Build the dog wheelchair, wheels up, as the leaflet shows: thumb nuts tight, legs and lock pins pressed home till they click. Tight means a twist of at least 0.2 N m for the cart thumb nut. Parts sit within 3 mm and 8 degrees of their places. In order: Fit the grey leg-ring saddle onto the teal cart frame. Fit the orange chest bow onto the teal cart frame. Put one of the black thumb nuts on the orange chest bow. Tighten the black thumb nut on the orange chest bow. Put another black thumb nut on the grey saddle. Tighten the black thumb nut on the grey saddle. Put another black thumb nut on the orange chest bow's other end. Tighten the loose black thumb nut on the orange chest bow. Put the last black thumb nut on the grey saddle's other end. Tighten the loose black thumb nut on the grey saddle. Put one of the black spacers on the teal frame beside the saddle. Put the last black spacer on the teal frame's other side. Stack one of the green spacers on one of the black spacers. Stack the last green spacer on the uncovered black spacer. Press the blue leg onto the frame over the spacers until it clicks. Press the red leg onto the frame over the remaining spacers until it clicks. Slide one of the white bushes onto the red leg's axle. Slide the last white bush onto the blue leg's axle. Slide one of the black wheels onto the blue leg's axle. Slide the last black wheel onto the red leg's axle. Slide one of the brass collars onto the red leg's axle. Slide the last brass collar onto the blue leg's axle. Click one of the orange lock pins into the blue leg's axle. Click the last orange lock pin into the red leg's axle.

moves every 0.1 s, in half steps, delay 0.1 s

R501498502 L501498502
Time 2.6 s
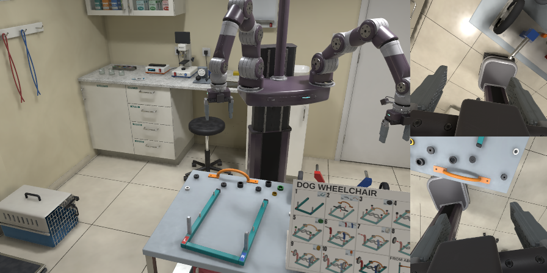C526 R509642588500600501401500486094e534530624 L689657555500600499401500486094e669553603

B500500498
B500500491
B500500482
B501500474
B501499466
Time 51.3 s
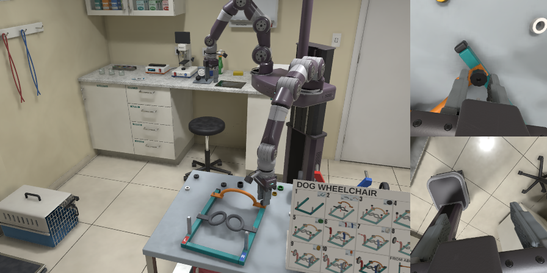C526 R504642734501600500452500588094e546530724 L553712527499600500539500408032e578602567

hold
hold
L501502502501508502500
L501502502501546502500
L501502502498586501500
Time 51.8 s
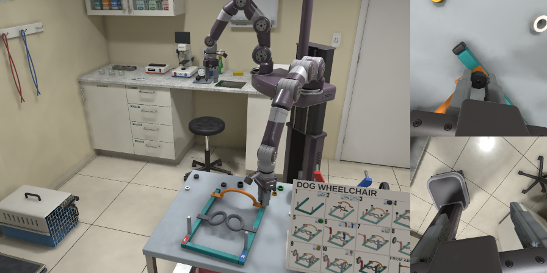C526 R503642734501600500452500588094e546531724 L553713527499600499524500403024e578604567

L501502502498606501500
L501504502500610500500
L501504504498608501500
L501504504498610501500
L501502504500610500500
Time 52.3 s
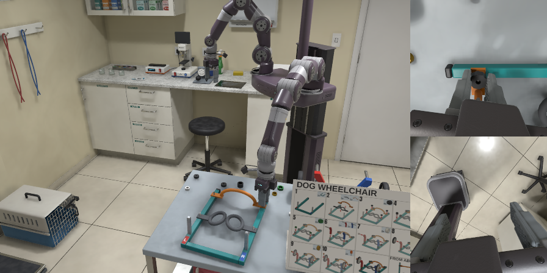C526 R504642734501600500452500588094e546531724 L553713527499600499438499422024e578604567

L501502504500610500500
L501504504498610501500
L501504504498610501500
L501504504500608500500
L501504504500608500500
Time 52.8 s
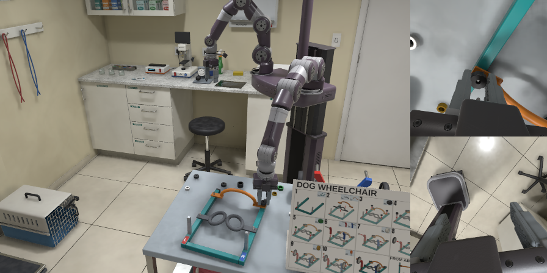C526 R504642734501600500452500588094e546530724 L553713527499600499403499525024e578605567

L501504504498610501500
L503504503500610500500
L503504503500610500500
L503504503498610501500
L503504503498608501500
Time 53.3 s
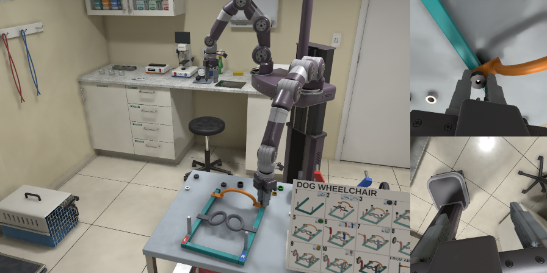C526 R503642734501600500452500588094e546531724 L553713527499600500463500593024e579605567

L503504503498610501500
L503504503498610501500
L503504503498610501500
L503504503498610501500
L502504501498610501500
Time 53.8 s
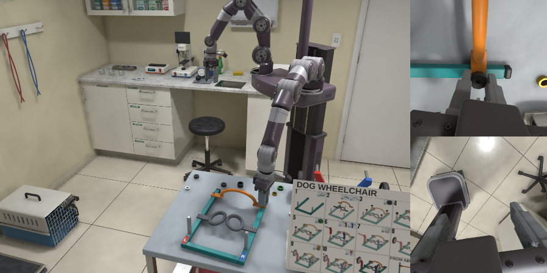C526 R503642734501600500452500588094e546530724 L553713527499600500569501572024e579605567

L502504501498608501500
L502504501498610501500
L502504501496612501500
L502504501496604501510
L502504501498562501507
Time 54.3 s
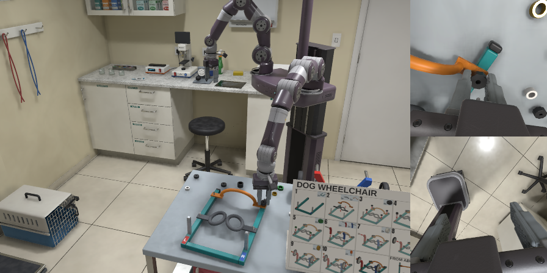C526 R503642734501600500452500588094e546530724 L553713527499600499599501487024e579605568

L501502502501522502500
hold
L502494501
L502484501
L502476501500492500500
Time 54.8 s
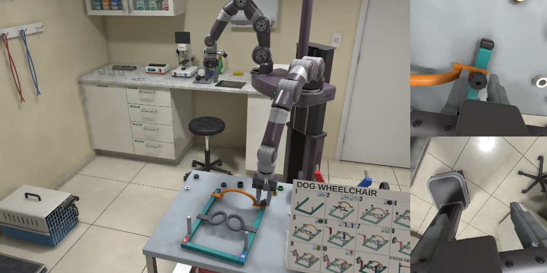C526 R503642734501600500452500588094e546530724 L553713527499600500595501469031e579605568

L502482501500454500500
L502494501500412500500
L501498502500394500500
L501498502502392499500
L501498502502392499500
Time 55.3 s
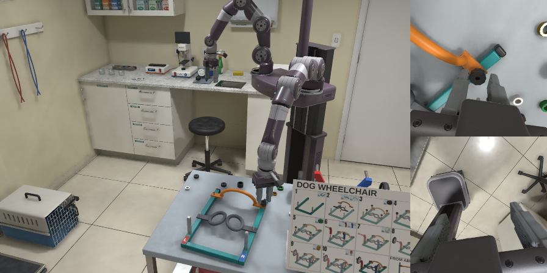C526 R503642734501600500452500588094e546530724 L553710527499600499594502534031e579602568

L502498501502392499500
L501498502500392500500
L501498502500394500500
L501498502502394499500
L502498499502392499500
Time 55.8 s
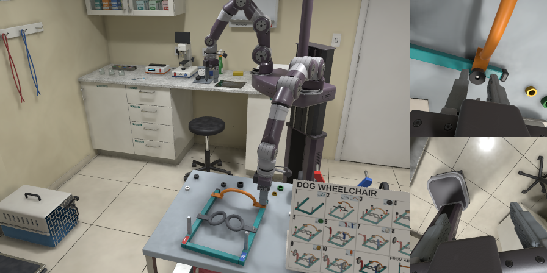C526 R503642734501600500452500588094e546530724 L553711527499600499518501598031e579602568

L502498501502392499500
L502498501500392500500
L501498502500392500500
L501498502501392502500
L501498502502392501500
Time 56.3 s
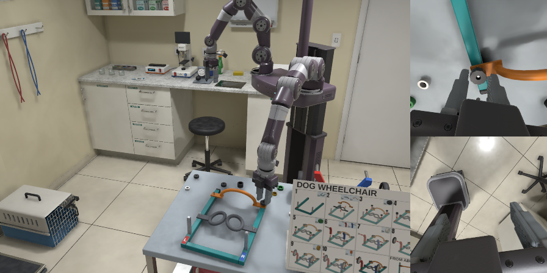C526 R503642734501600500452500588094e546530724 L553711527499600499418499557031e579602568

L502498501502392499500
L502498501500392500500
L501498502500392500500
L501498502502392499500
L501498502501392502500
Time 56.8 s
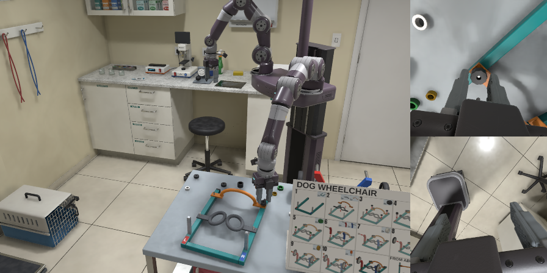C526 R503642734501600500452500588094e546530724 L553711527499600499405499468031e579602568

L502498501500392500500
L502498501502392499500
L501498502500392500500
L501498502500392500500
L501498502500392500500
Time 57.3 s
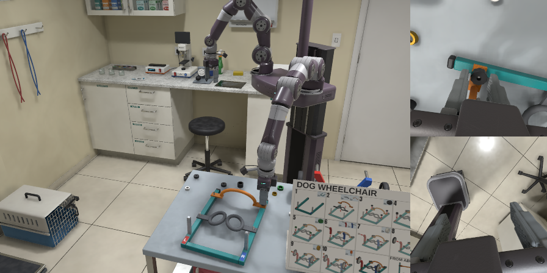C526 R503642734501600500452500588094e546530724 L553711527499600499480499402031e579602568

L502498501500400500500
L502498501500438500500
hold
hold
hold
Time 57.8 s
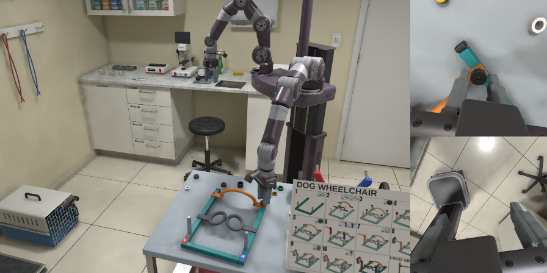C526 R503642734501600500452500588094e546530724 L553711527499600499538500407031e579602568

L501510502
L501520502500500500469
L501514502
hold
L501502502
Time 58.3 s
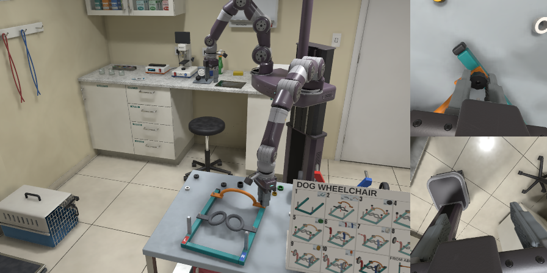C526 R504642734501600500452500588094e546530724 L553713527499600499538500407025e579605568

L501502502501508502500
L501502502501546502500
L501502502498586501500
L501502502498604501500
L501502502498610501500
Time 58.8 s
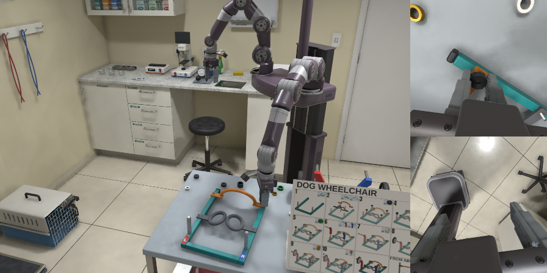C526 R504642734501600500452500588094e546531724 L553713527499600499494499400025e579605568

L501502502498610501500
L501502504498604501500
L501502504500578500500
L501502504500552500500
L501502504500540500500
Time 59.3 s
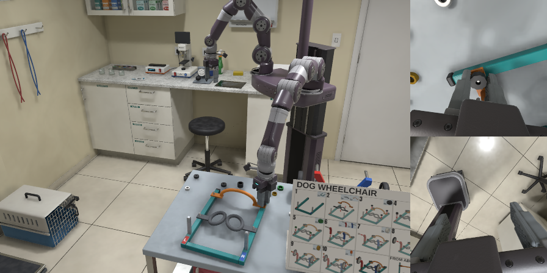C526 R504642734501600500452500588094e546530724 L553713527499600499417499444025e579605568

L501502504500538500500
L501502504500536500500
L501502504500542500500
L501502504500568500500
L501502504500594500500
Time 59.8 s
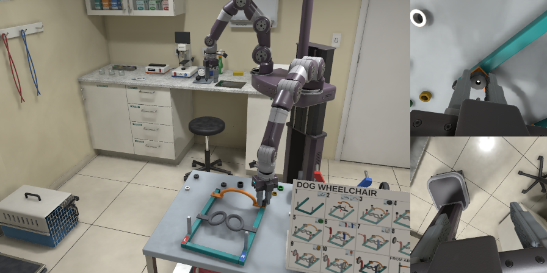C526 R504642734501600500452500588094e546530724 L553713527499600499403499477025e579605568

L501502504500606500500
L501502504498608501500
L503502503498610501500
L503502503500610500500
L503502503500610500500
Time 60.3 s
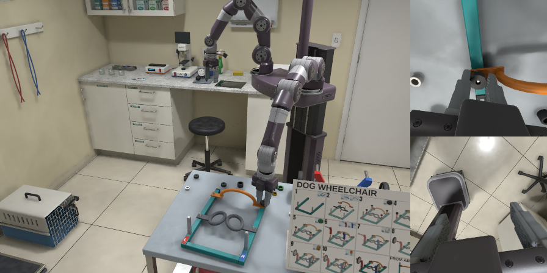C526 R504642734501600500452500588094e546530724 L553713527498600499429499570025e579605568

L503502503500610500500e498500499
L503502503498608499500
L503502503498608501500
L503502503498610501500
L503502503498610499500
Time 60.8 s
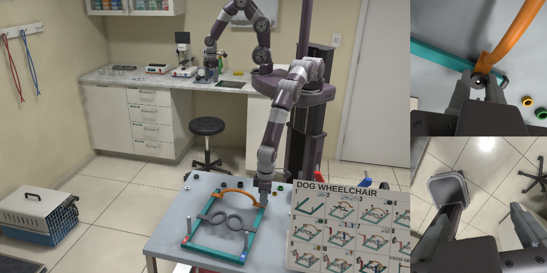C526 R503642734501600500452500588094e546531724 L553713527498600500534501594025e579605567

L502502501498608499500
L502502501498608501500
L502502501498610501500
L502502501498610501500
L502502501498610501500
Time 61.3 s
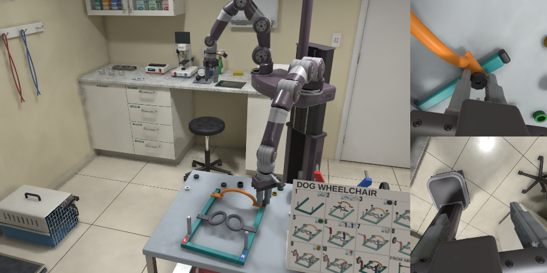C526 R503642734501600500452500588094e546531724 L553714527499600499596501529025e578605568

L502502501498602501510
L502502501500564500506
hold
hold
L502496501
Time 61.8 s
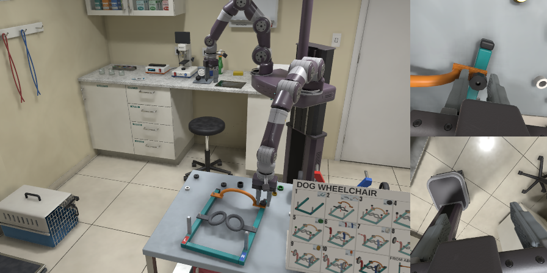C526 R503642734501600500452500588094e546531724 L553714527499600500595501470031e579606568

L502484501
L501476502500492500500
L501482502500454500500
L501492502500414500500
L502496499500396500500
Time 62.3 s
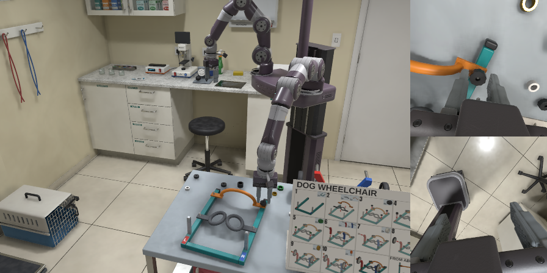C526 R504642734501600500452500588094e546531724 L553711527499600499600501494031e579602568

L502498501500392500500
L501498502502392501500
L501498502502392501500
L502498501500392500500
L502498501500392500500
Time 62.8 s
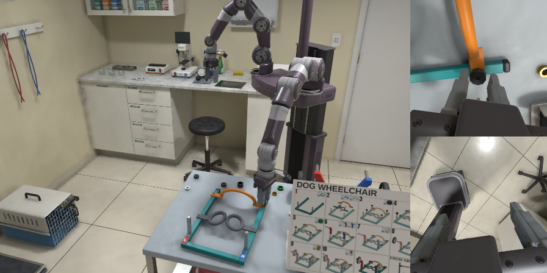C526 R503642734501600500452500588094e546531724 L553711527499600500556501583031e579602568

L501498502502392499500
L501498502502392499500
L501498502502392499500
L502498501502392499500
L502498501500392500500
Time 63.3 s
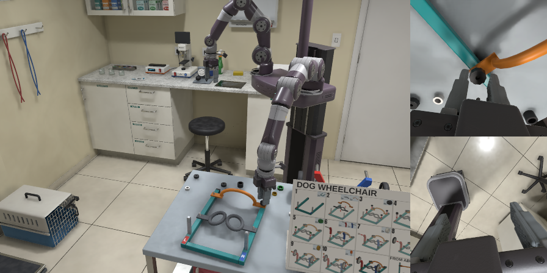C526 R503642734501600500452500588094e546531724 L553711527499600500447500585031e579602568

L501498502500394500500
L501498502500392500500
L502498501501392502500
L501498502502392501500
L501498502502392499500
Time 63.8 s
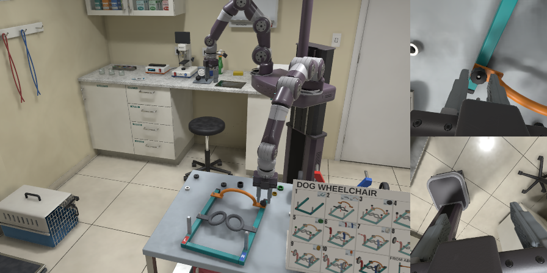C526 R503642734501600500452500588094e546531724 L553711527498600499400499509031e579602568

L502498501500392500500
L502498501500392500500
L501498502500392500500
L501498502500392500500
L501498502501392502500
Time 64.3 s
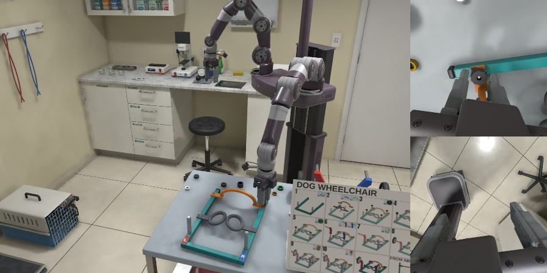C526 R503642734501600500452500588094e546531724 L553711527499600499443499418031e579602568

L502498499501392502500
L502498499500392500500
L501498502502400499500
L501498502500438500500
L502498501500480500500
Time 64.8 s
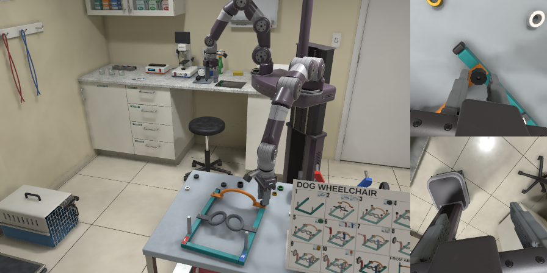C526 R503642734501600500452500588094e546531724 L553711527499600500535500406031e579602568

hold
hold
L501510502
L501520502500500500469
L501516502
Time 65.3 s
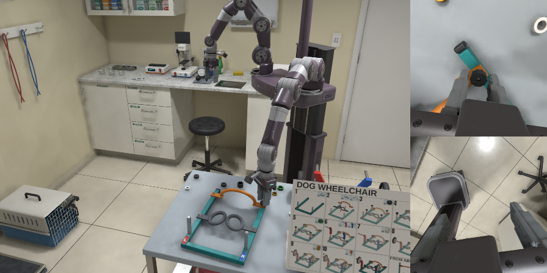C526 R504642734501600500452500588094e546531724 L553713527499600500538500408031e579603568

hold
hold
L501506502498508501500
L501506502498546501500
L501506502498588501500
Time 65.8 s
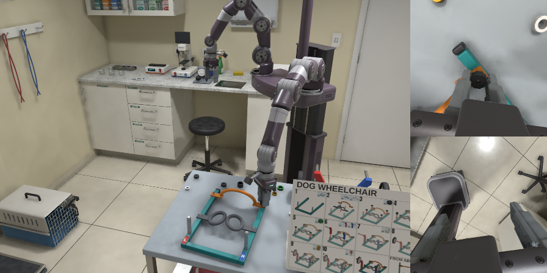C526 R504642734501600500452500588094e546531724 L553713527499600499531500405026e579605568

L501506502500606500500
L501506502500608500500
L501506504498610501500
L501506504498610501500
L501506504500610500500
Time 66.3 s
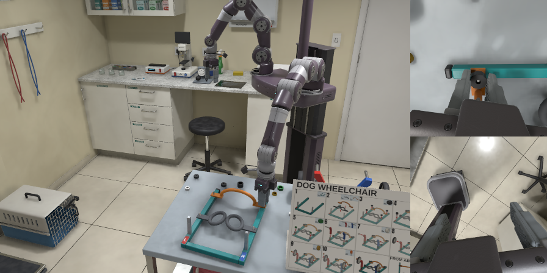C526 R504642734501600500452500588094e546531724 L553713527499600499437498422026e579605568

L501506504500610500500
L501506504500610500500
L501506504500610500500
L501506504498608501500
L501506504498608501500
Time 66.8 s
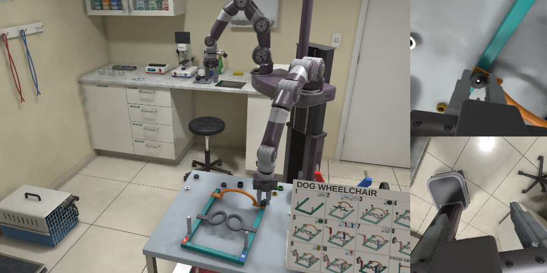C526 R504642734501600500452500588094e546531724 L553713527499600500401499515026e579605568

L501506504500610500500
L503506503500610500500
Re500498500 L503506503500610500500e497500497
L503506503498610501500
L503506503498610501500
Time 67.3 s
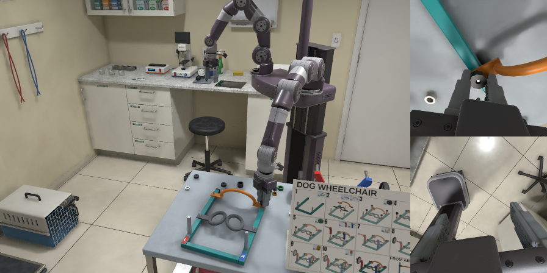C526 R503642734501600500452500588094e546531724 L553713527498600500473500596026e579605567

L503506503498608499500
L503506503498610499500
L503506503498610501500
L503506503498610501500
L503506503498610501500
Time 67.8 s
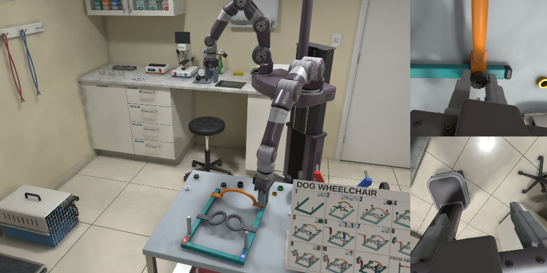C526 R503642734501600500452500588094e546531724 L553713527499600500561501579026e578605567

L502506501498608501500
L502506501498608501500
L502506501498610501500
L502506501498604501510
L502506501498564501506
